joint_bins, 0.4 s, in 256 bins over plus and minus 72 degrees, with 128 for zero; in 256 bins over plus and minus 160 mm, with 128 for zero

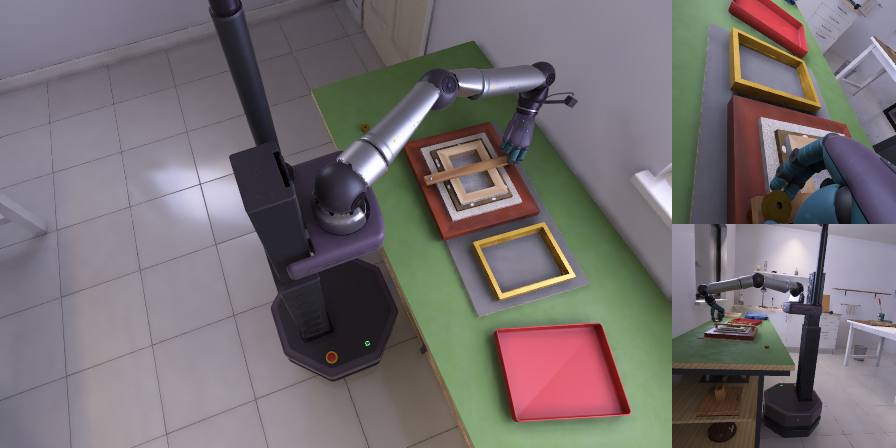R joints -27 86 -51 31 26 99 132, 650 75 917, -1 0 -100, -62 -79 0, 25, tips 15 24 124, 24 64 126, 7 64 126, -10 41 66, -21 39 60. Torso joints 782. Base. Camera -83 -459 1989, 12 43 -90, 94 -35 -4

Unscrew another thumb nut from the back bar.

111 119 126 160 117 94 93 19 128 135 126 128 124 127 127 124 127 128 128 125 129 128 126 128 128 128 128
